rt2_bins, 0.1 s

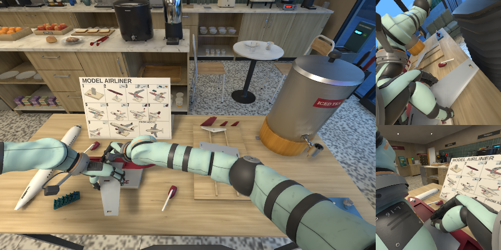R 410 294 141, -31 68 -67, 91 41 0, 0, tips 12 36 103, 19 42 105, 3 41 105. L 339 263 107, -12 0 -99, -31 95 4, 56, tips 12 -6 104, 18 -75 105, 3 -73 105. Base. Head 0 42. Camera 105 2 630, 70 0 -71, 0 -100 0

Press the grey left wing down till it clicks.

0 128 128 125 128 128 128 255 128 128 128 128 128 128 128 128 128 128 128 128 128 128 128 125 128 128 128 128 128 128 128 128 128 128 128 128 128 128
